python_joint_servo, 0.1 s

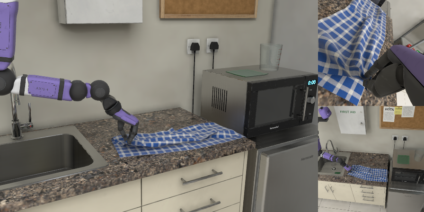R joints 13 -17 104 1 -53 0, 356 -72 966, -4 1 -100, 97 -25 -4, 0, tips 16 42 122, 22 54 121, 3 48 123, -13 48 120, -28 50 106. Torso joints 551. Base. Camera -139 -1164 1451, 48 83 -28, 86 -50 1
arm.servo_j([0.232, -0.288, 1.813, 0.018, -0.917, 0.003])
arm.gripper.move(0.000)
arm.move_thumb(0.016, 0.042, 0.122)
arm.move_index(0.022, 0.054, 0.121)
arm.move_middle(0.003, 0.048, 0.123)
arm.move_ring(-0.013, 0.048, 0.120)
arm.move_little(-0.028, 0.050, 0.106)
torso.move(0.551)
base.move(0.000, 0.000, 0.000)

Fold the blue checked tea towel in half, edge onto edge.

arm.servo_j([0.341, -0.296, 1.810, -0.107, -0.907, -0.010])
arm.move_thumb(0.022, 0.084, 0.092)
arm.move_index(0.019, 0.030, 0.109)
arm.move_middle(0.006, 0.035, 0.115)
